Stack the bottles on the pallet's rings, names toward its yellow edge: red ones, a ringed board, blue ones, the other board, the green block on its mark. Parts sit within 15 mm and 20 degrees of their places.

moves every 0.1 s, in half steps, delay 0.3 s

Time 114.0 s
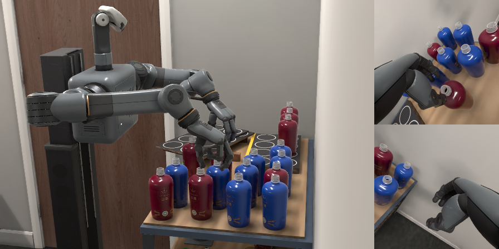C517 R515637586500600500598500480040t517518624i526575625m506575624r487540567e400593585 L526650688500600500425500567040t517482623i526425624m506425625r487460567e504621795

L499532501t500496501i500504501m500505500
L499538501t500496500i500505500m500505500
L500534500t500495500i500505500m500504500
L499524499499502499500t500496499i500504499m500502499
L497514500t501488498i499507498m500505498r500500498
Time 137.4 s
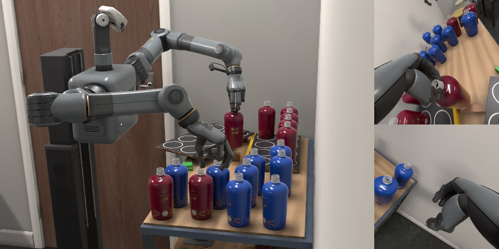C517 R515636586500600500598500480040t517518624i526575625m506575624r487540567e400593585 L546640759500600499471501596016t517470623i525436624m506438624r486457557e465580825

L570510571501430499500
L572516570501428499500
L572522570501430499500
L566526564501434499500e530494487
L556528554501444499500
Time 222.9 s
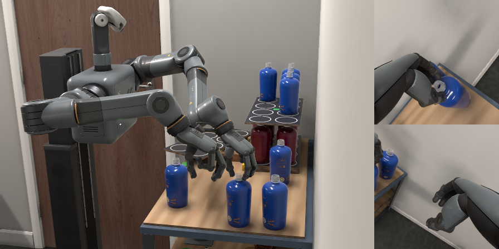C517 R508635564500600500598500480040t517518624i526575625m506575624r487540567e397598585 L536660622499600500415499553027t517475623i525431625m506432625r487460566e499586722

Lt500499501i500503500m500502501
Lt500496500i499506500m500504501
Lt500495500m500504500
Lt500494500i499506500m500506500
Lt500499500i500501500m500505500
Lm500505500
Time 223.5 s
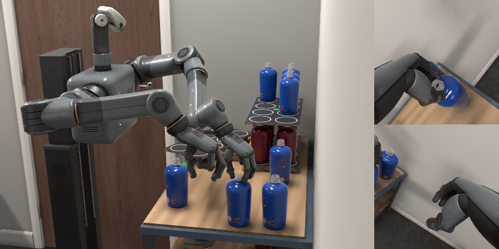C517 R508635564500600500598500480040t517518624i526575625m506575624r487540567e397598585 L536661622499600500415499553022t517473624i525435625m506434625r487460566e499586722

Lt501492498i499507498m500502498
Lt502481495i499511497m500506497r500500498
L499498501t502477493i499513496m500507496r500500497
L500484500
L500470500i499513496m500508497r500500497
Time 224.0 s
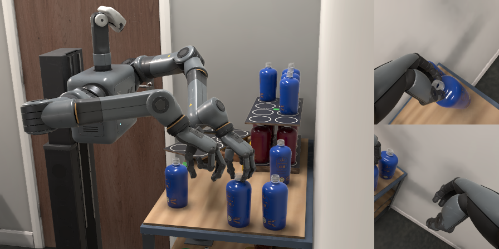C517 R508635564500600500598500480040t517518624i526575625m506575624r487540567e397598585 L536661622499600500415499553019t517472624i525436625m506438625r487460566e499586722

L500462500t503477492i499514495m500509496r500500497
L499462501t504475491i499516495m500510496
L500474500t504472490i499517494m500511495r500500497
L501488501
Lr500499497
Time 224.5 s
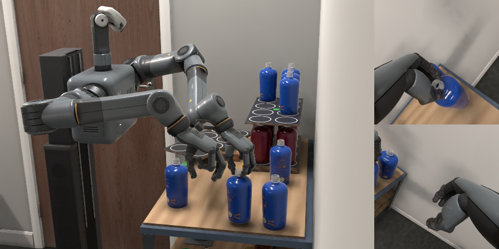C517 R508635564500600500598500480040t517518624i526575625m506575624r487540567e397598585 L535655622499600500415499553016t516470624i525436625m506438624r487460562e498583723

Lt505473490
L500496503
L503488511500502500500r500499499
L510476524500506500500
L522456546500510500500
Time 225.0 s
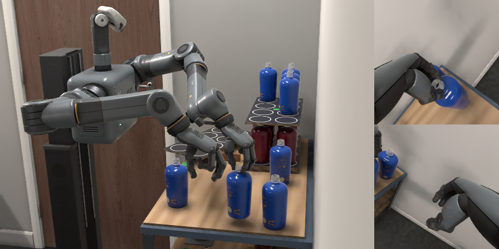C517 R508635564500600500598500480040t517518624i526575625m506575624r487540567e397598585 L536653622499600500415499553016t516470624i525436625m506438624r487459558e499583723

L534440566500514500500e518460573
L539426580500516500500e515456585
L541422584500518500500e513464590
L541422584500518500500e508472589
L541422584500518500500e503478583
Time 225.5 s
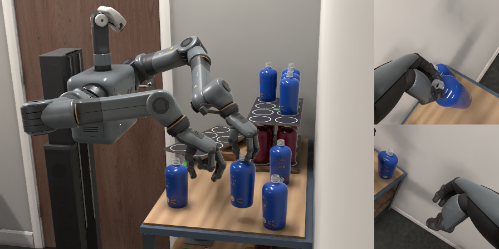C517 R508635564500600500598500480040t517518624i526575625m506575624r487540567e397598585 L542643633500600500421500561016t516470624i525436625m506439624r487458557e503575739

L541422584500518500500e500484578
L539422583500518500500e497490569
L542424586501518501500e495494562
L544428587501520501500e495500557
L544434590500520500500e495504554
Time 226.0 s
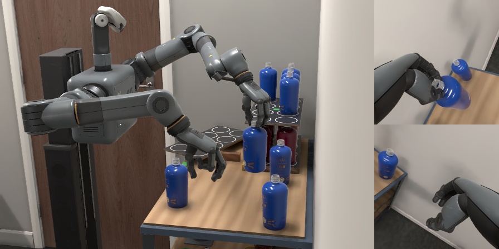C517 R508635564500600500598500480040t517518624i526575625m506575624r487540567e397598585 L554622656500600499432501574016t516470624i525436625m506439624r487458557e504569762

L544442596500518500500e495506548
L544454601500518500500e495510545
L545468605500520500500e496516541
L545482608501520501500e498520537
L547494610501518501500e500522531
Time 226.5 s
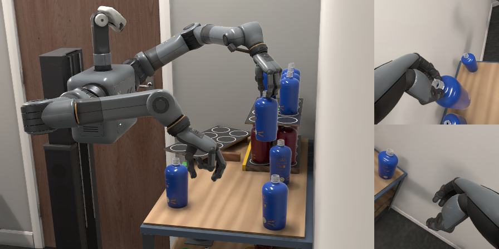C517 R508635564500600500598500480040t517518624i526575625m506575624r487540567e397598585 L566604681500600499447501585016t516470624i525436625m506439624r487458557e503571777

L550498610500518500500e502520521
L551498608501518499500e504518507
L553496607501518499500e510518490
L551498602503518500500e515516470
L545508588503516500500e516512457
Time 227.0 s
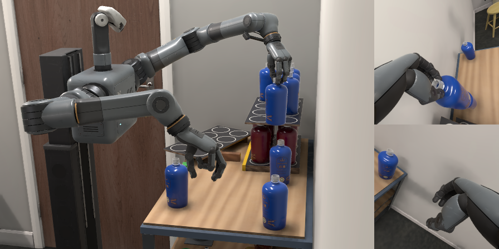C517 R508635564500600500598500480040t517518624i526575625m506575624r487540567e397598585 L580602712500600498463501593016t516470624i525436625m506439624r487458557e503577784

L536514572501512499500
L520522542
L507526515501502501500
L500522503
L497514500
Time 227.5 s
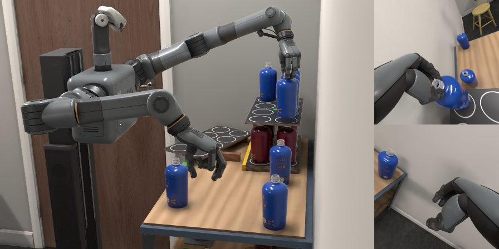C517 R509635564500600500598500480040t517518624i526575625m506575624r487540567e397598585 L593604735500600498476501597016t516470624i525436625m506439624r487458557e507581776

L497504500
hold
hold
L500504500t503479493i499514496m500508497r500499499
L500502500t501493498i500505499m500503499r500499500
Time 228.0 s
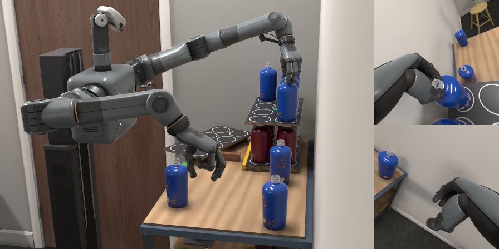C517 R508635564500600500598500480040t517518624i526575625m506575624r487540567e397598585 L593609736499600499477501597016t516470624i525436625m506439624r487458557e507582777

L500500500t500501500i500499500m500499500r500501500
L500496500t500501500i500499500m500499500r500501501
L500482500t500501500i500498500m500498500
L499464499500498500500t500501500i500498500m500498500
L497446489499486499500t500505500i501494500m500494500r500500501
L493438479501470499500t501511499i501491499m500489500r500501505
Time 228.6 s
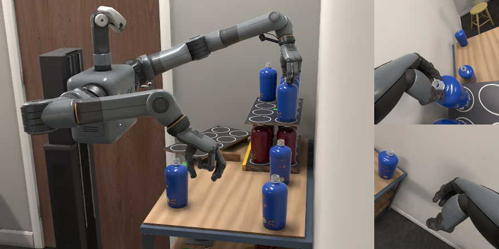C517 R508635564500600500598500480040t517518624i526575625m506575624r487540567e397598585 L593607736499600499477501597021t516473624i525434626m506437625r487458557e507582776

L490456470501452499500t501508500r500502506e473470557
L487482462500442500500r500501506e467472563
L485510458500436500500r500500504e468478556
L485532449499428499500r500500503e472480543
L484558445497422500500t500499500e479482524
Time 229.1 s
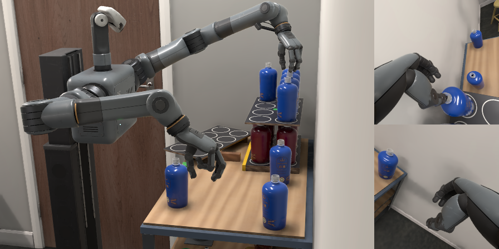C517 R508635564500600500598500480040t517518624i526575625m506575624r487540567e397598585 L591596730500600500446500584040t517482624i526425625m506426625r487460563e502574784

L481580442499420501500e492486500
L482596444500422500500e505492480
L484608445500424500500e516500460
L485614449499428499500e526510444
L487616454499430499500e533522432
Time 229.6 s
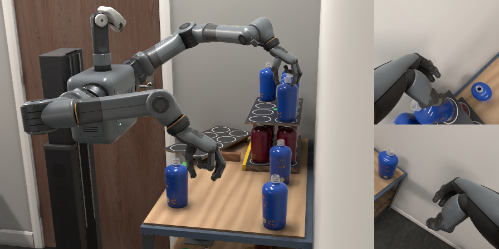C517 R508635564500600500598500480040t517518624i526575625m506575624r487540567e397598585 L586613716500600500404499527040t517482624i526425625m506425625r487460566e499570787

L488608458500438500500e533528426
L488600463500446500500e530534426
L491578472499458499500e522532440
L494552483499472499500e512524459
L497526492500486500500
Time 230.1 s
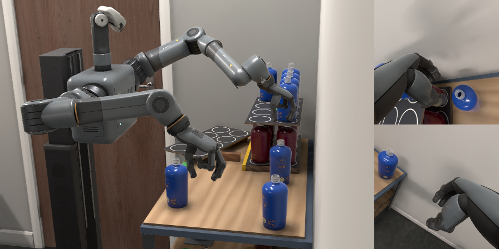C517 R508635564500600500598500480040t517518624i526575625m506575624r487540567e397598585 L583643703500600500406500466040t517481624i526425625m506425625r487460566e507576769

L499508499500494500500
hold
hold
hold
L500510500
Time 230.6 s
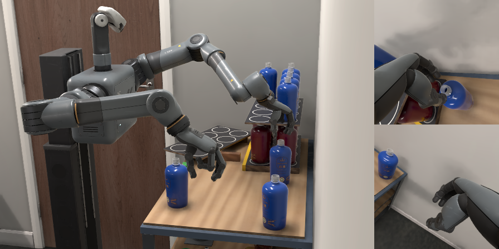C517 R508635564500600500598500480040t517518624i526575625m506575624r487540567e397598585 L582651701500600500412500453040t517481624i526425625m506425625r487460566e508580763

L500520500t500497500i500503500m500503500
L500532500t500494500i500505500m500505500
L500538500m500505500
L499534499t500499500i500501500m500501500
L497524500t500493498i500504499m500504499r500500499
L499512501t500499500i500502500m500501500r500500501
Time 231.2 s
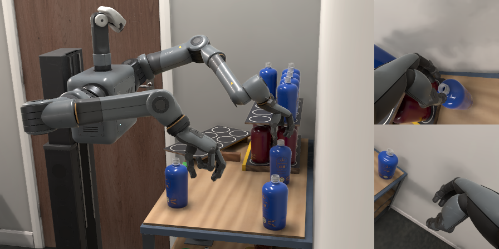C517 R508635564500600500598500480040t517518624i526575625m506575624r487540567e397598585 L582656701500600500412500453033t517478624i526428625m506429625r487460566e509583762

Lt500494499i500503500m500503499r500499500
Lt501489497i500505499m500505498r500500498
Lt501485496i499507498m500507498r500500497
Lt502481494i499509497m500509497r500500497
L500496500t502479493i499511497m500508497r500500497
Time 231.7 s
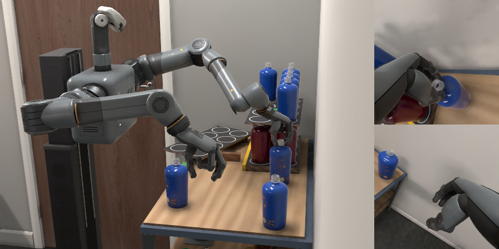C517 R508635564500600500598500480040t517518624i526575625m506575624r487540567e397598585 L582661701500600500412500453024t517473623i525432624m506432624r487460566e510585762

L500484500t502481494m500507498r500500497
L500470500t502487496i499509498m500505499r500500497
L500460500t502485495i499511497m500507498r500500497e494478500
L500460500t503482494i499512497m500508497
L499474499t503479492i499514496m500509496r500499498
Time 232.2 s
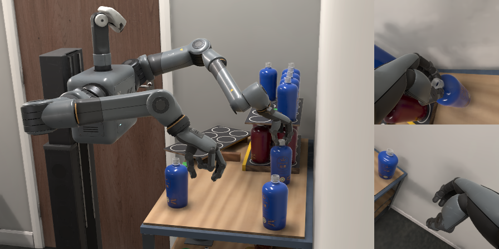C517 R509635564500600500598500480040t517518624i526575625m506575624r487540567e397598585 L582659701500600500412500453017t517468622i525433624m506436623r487460561e510584763

Lr500499498
L500496500t503478492i499515496m500510496
Lr500499499
hold
hold
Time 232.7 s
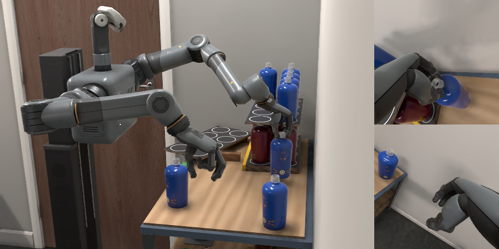C517 R508635564500600500598500480040t517518624i526575625m506575624r487540567e397598585 L582653700500600500412500453016t517468622i525433624m506437623r487459558e509581763

L497496500
hold
L499496501
hold
hold
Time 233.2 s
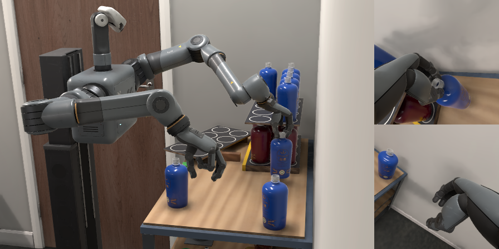C517 R508635564500600500598500480040t517518624i526575625m506575624r487540567e397598585 L582653700500600500412500453016t517468623i525434625m506437623r487458557e509581763

hold
L496480499500506500500
L494460497500514500500
L489430497500524500500
L486406497500534500500e479458538
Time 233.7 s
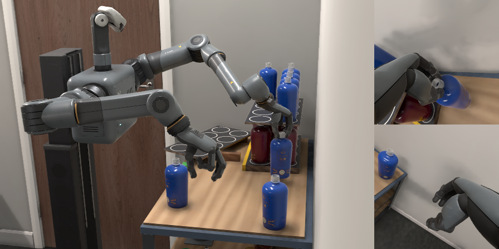C517 R508635564500600500598500480040t517518624i526575625m506575624r487540567e397598585 L582653701500600500411500454016t517468623i525434625m506437623r487458557e509580763

L482386502500542500500e471450547
L479378507499548501500e467456557
L476374522499554501500e463464567
L474382536500556500500e459474577
L473402560499556499500e456486586
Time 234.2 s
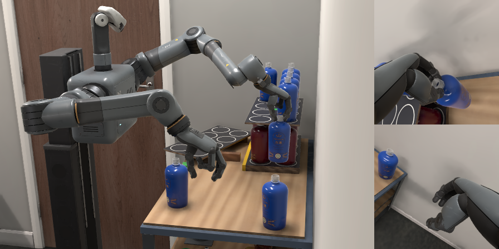C517 R508635564500600500598500480040t517518624i526575625m506575624r487540567e397598585 L578630700500600500401500483016t517468623i525434625m506437623r487458557e502570775

L470424585500556500500e451498594
L470454605499552501500e446514596
L472476618499546501500t504477491r500499499e442522591
L476490625500544500500
L482494625501544501500
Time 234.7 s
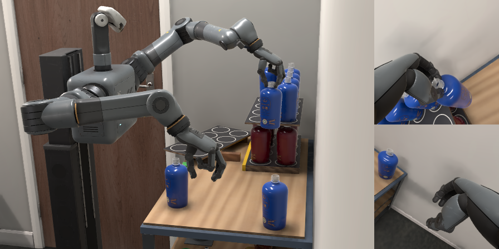C517 R508635564500600500598500480040t517518624i526575625m506575624r487540567e397598585 L571603716501600500406501535016t517468623i525434625m506437623r487458557e490567799

L498498626500544503500
L513500624500544503500
L525502624501544501500
L530502624501544501500e515506493
L532502623501544501500e534504477
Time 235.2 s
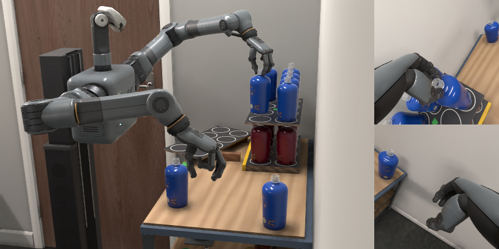C517 R508635564500600500598500480040t517518624i526575625m506575624r487540567e397598585 L568601750501600499430501571016t517468622i525434625m506437623r486457556e478575816

L533500618500544500500e553508460
L530506601500538500500e563512450
L524512579503530500500e561510445
L513522546503518500500e539510463
L503526517503508500500e514510488
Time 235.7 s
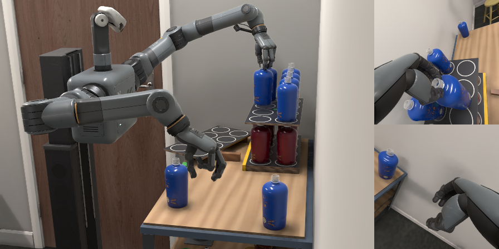C517 R508635564500600500598500480040t517518624i526575625m506575624r487540567e397598585 L577602784500600498464502593016t517468622i525434625m506437623r486457556e488577809

L497520506e501508501
L497512500e499504504
L499506499
hold
hold
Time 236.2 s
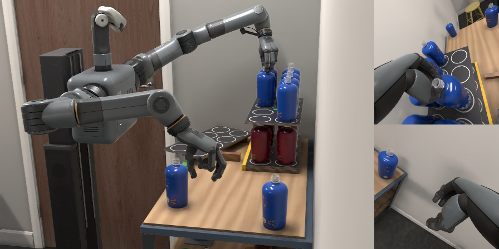C517 R508635564500600500598500480040t517518624i526575625m506575624r487540567e397598585 L580608793500600499476501597016t517468622i525433625m506437623r486457556e493580805

hold
L500504500t503483495i499511497m500507497
L500502500t501494499i500504499m500503499
L500500500t500501500i500499500m500499500
L500496500i500498500m500498500
L500480500t500501499i500498500m500498500
L500460497t500501500i500498500m500498500
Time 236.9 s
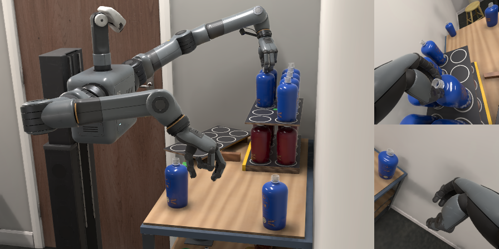C517 R508635564500600500598500480040t517518624i526575625m506575624r487540567e397598585 L579608792500600499476501597018t517470623i525433625m506437623r486457556e493580805

L496428490500496500500t500506500i500495500m500494500r500501502
L487404479500492500500t500510501i501493500m500491501r500501505
L473410462500484500500i500495500m500492501r500501505e469462515
L461428448500478500500r500501505
L452448437500472500500r500501505
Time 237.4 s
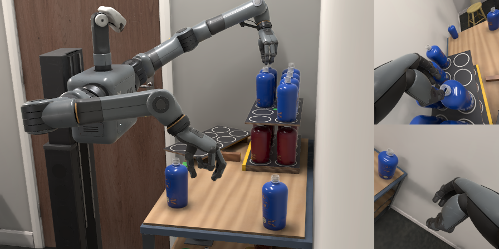C517 R508635564500600500598500480040t517518624i526575625m506575624r487540567e397598585 L578594790500600499473501596030t517476623i526427625m506430624r487458558e494575800

L447466423500466500500t500501500m500499500r500501505
L441480412499464501500t500501500
L433494402499462501500
L429504395499458501500
L428516394499458501500e458500523
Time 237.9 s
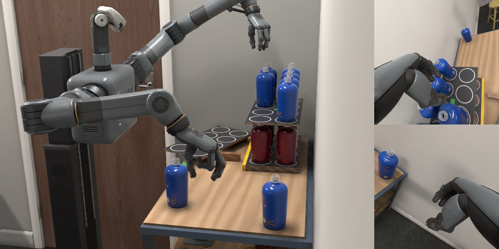C517 R508635564500600500598500480040t517518624i526575625m506575624r487540567e397598585 L565580772500600500447500585039t517481624i526425625m506425624r487459566e477571814

L426524395497458500500
L428534396499458501500
L431540399499458501500
L432546401499460501500
L432552401499460501500
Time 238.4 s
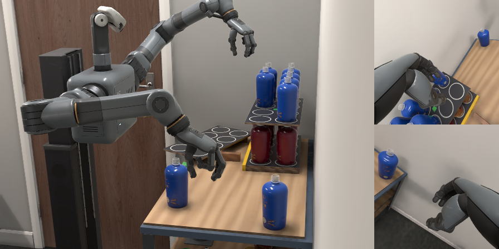C517 R508635564500600500598500480040t517518624i526575625m506575624r487540567e397598585 L545585744501600500418500557040t517481624i526425625m506425624r487459566e468571820

L435556406499460501500e533466460
L436558408500460503500e540456444
L438560409501462501500
L438566409500462500500
L439568410499462501500
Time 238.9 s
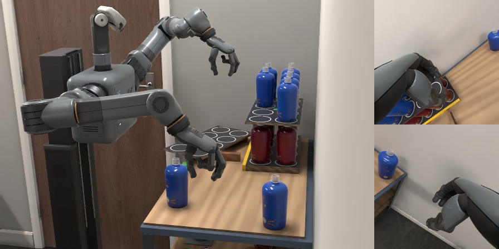C517 R508635564500600500598500480040t517518624i526575625m506575624r487540567e397598585 L526600718500600500402500521040t517481624i526425625m506425624r487459566e475564811

L439568413499462501500e546458380
L441568415500462500500e536462365
L441568415500464500500e528474357
L441572415499464501500e519488354
L442574416497464500500e509502350
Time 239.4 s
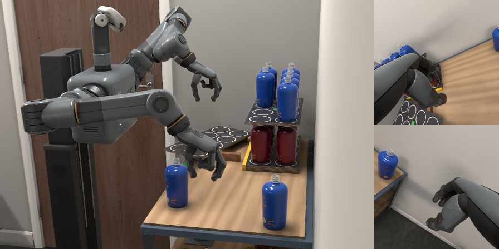C517 R508635564500600500598500480040t517518624i526575625m506575624r487540567e397598585 L509618693500600501401500486040t517481624i526425625m506425624r487459566e488552780

L442576416499464499500e499516352
L444576420500466500500e489530362
L445574424499468501500e484540376
L454566433499472501500e480542397
L467548451500482500500e485536430
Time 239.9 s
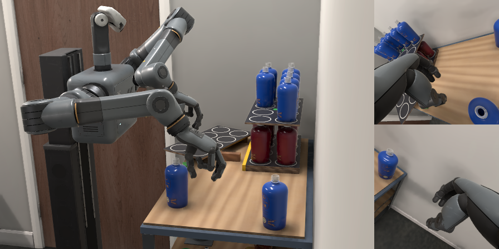C517 R508635564500600500598500480040t517518624i526575625m506575624r487540567e397598585 L493639670500600501412501453040t517481624i526425625m506425624r487459566e489554739

L480528472499490499500e499532463
L490512490e507520487
L497504500499498501500e504506499
hold
hold
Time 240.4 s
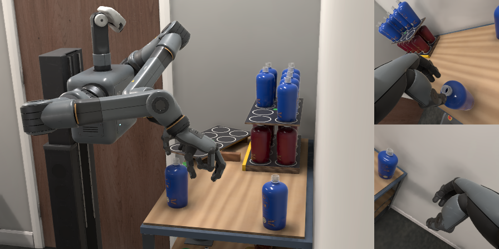C517 R508635564500600500598500480040t517518624i526575625m506575624r487540567e397598585 L484651659500600501421500439040t517481624i526425625m506425624r487459566e487564721

hold
hold
L504498501
hold
hold
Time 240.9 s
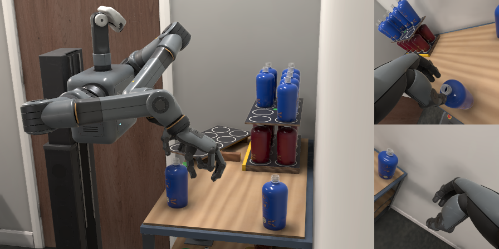C517 R508635564500600500598500480040t517518624i526575625m506575624r487540567e397598585 L484651659500600500421500439040t517481624i526425625m506425624r487459566e487564721

L500502500
L500512500
L500522500t500497500i500503500m500502500
L500532500t500495500i499506500m500505500e511524491
L499538501t500495500e513528490
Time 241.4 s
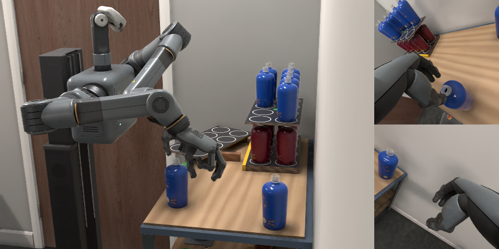C517 R508635564500600500598500480040t517518624i526575625m506575624r487540567e397598585 L485652659500600500421500439040t517481624i526425625m506425624r487459566e487564721

L500534500t500499500i500501500m500501500e507522490
L500526500t500494499i500504499m500503499
L499512501499502499500t500499500i500501500m500502500
L499504501t500495499i500504499m500503499
L500500500500500500500t501488497i499507498m500506498r500500497
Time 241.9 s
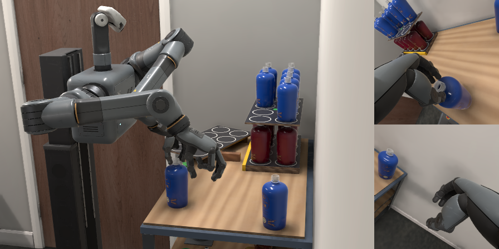C517 R508635564500600500598500480040t517518624i526575625m506575624r487540567e397598585 L485660659499600500421500439030t517476623i526430625m506429624r487459566e489570719

Lt501486496i499508498m500506498
Lt502481495i499509498m500508498r500500497
L500496500t503480493i499512497m500508498r500500497
L500484500t503479493i499513496m500509497r500500497
L501472501t502486496i499511497m500506498r500500497
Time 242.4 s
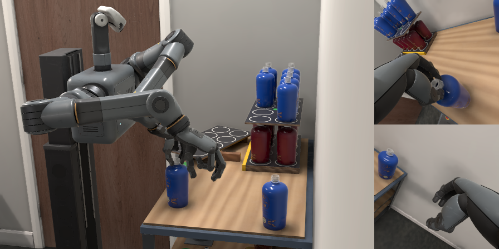C517 R508635564500600500598500480040t517518624i526575625m506575624r487540567e397598585 L485661659500600500420500439017t517469622i525435624m506436622r487459563e489570719

L499464501t502484495i499512497m500507498r500500497
L499462501t503481493i499513496m500508497
L500474500t503478492i499514496m500509497r500499498
Lr500499498
Lt503477492i499515496m500510496
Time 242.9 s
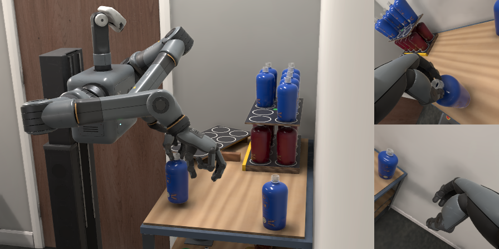C517 R508635564500600500598500480040t517518624i526575625m506575624r487540567e397598585 L485654659500600500420500439016t517469622i525435624m506437623r487459559e489567721

Lr500499499
hold
hold
hold
L499498501
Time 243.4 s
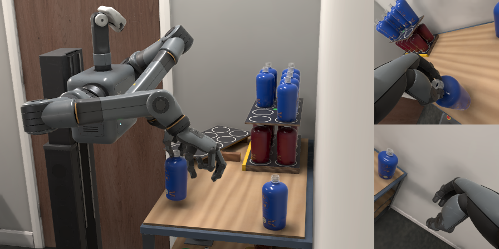C517 R508635564500600500598500480040t517518624i526575625m506575624r487540567e397598585 L485653659500600500420500439016t517469623i525436625m506437623r486458557e489567721

hold
hold
L506486511500502500500
L516474521500504500500
L535458539500508500500
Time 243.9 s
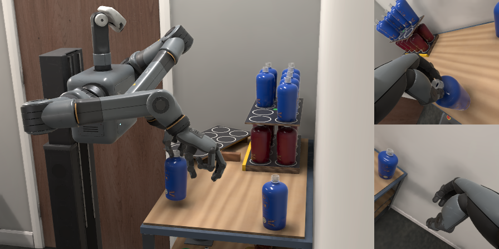C517 R508635564500600500598500480040t517518624i526575625m506575624r487540567e397598585 L485654659500600500420500439016t517469623i525436625m506437623r486458557e489567721

L550444557500512500500
L562438568500514500500
L566436575500514500500
L569438575500514500500e506474612
L569438575501514499500e499480610
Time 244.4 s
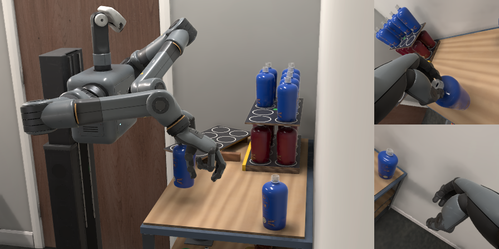C517 R508635564500600500598500480040t517518624i526575625m506575624r487540567e397598585 L496642671500600500415500447016t516469623i525436625m506437623r486458557e494560739

L570436574501514499500e493488610
L569438573500514500500e489496606
L570440574500514500500e483504604
L570442577501514499500e479510596
L570440577501516499500e474514589
